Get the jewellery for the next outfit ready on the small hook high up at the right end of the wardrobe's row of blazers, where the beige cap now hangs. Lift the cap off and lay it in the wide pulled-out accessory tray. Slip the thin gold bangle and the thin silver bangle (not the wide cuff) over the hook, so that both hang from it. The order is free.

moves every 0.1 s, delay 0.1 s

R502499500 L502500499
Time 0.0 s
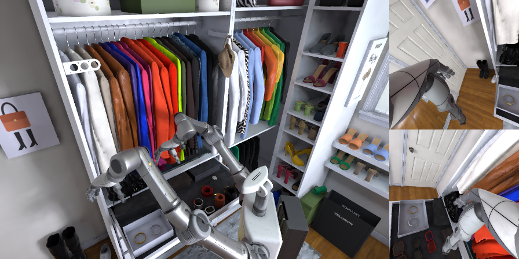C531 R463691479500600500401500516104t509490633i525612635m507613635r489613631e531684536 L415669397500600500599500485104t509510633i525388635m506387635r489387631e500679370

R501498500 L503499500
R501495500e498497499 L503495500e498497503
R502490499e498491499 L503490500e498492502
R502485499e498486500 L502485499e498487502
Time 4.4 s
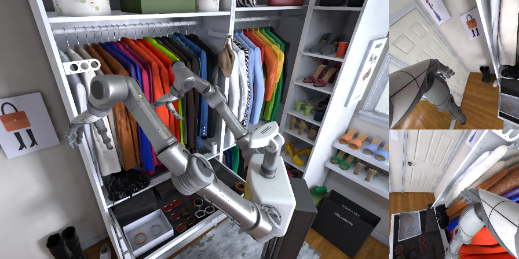C531 R463626479500600500401500516104t506464617i525640615m507634619r489637615e531619536 L415604397500600500599500485104t509510633i525388635m506387635r489387631e501614370

hold
hold
R504497501497502501500
R507493504493504503500
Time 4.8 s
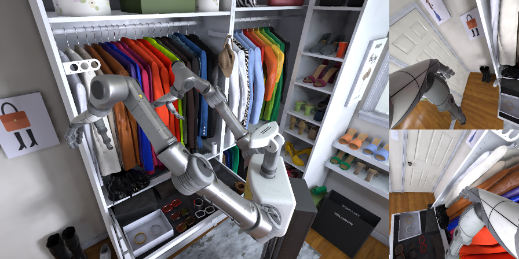C531 R463626479500600499401500516104t506461615i525643612m507643613r488643608e531619536 L415604397500600500599500485104t509510633i525388635m506387635r489387631e501614370

R511488508488507505500
R514485511484510506500
R517482513481512507500
R520480514479513507500
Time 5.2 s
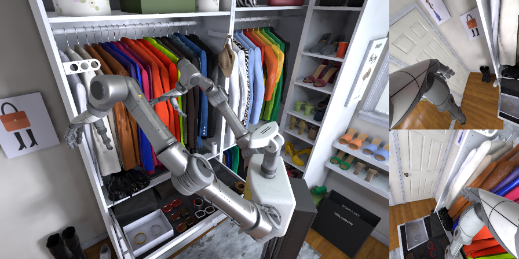C531 R467621481492598481404497528104t506461615i525643612m507643612r488643608e535621542 L415604397500600500599500485104t509510633i525388635m506387635r489387631e501614370

R521479515478514507500
R522479515478514507500
R523478514478514506500
R524478514477514506500
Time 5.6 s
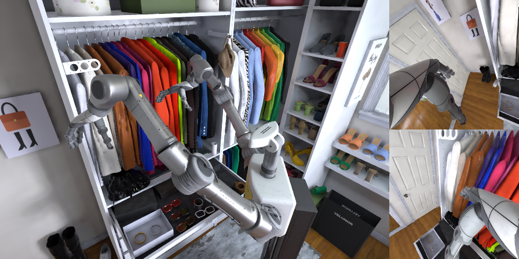C531 R474612487475586455412500548104t506461615i525643612m507643612r488643608e545624553 L415604398500600500599500485104t509510633i525388635m506387635r489387631e501614371

R524478514477514506500
R524479514478514506500
R525479514478514506500e526506515
R525480514477514505500e527506514
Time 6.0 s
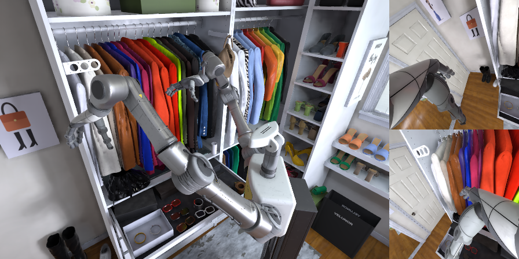C531 R484601494455561435425513565104t506461615i525643612m507643612r488643608e558628563 L415604398500600500599500484104t509510633i525388635m506387635r489387631e500614371

R526480514477514505500
R526480514477513506500
R525481514477513506500
R525482514477512506500
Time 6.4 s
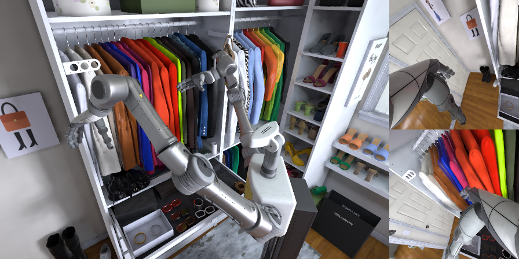C531 R493593500439537429435529571104t506461615i525643612m507643612r489643608e567630567 L415604398500600500599500485104t509510633i525388635m506387635r489387631e500614370

R525483514477512507500
R525484514477512507500
R525484515476511507500
R525484515476510507500
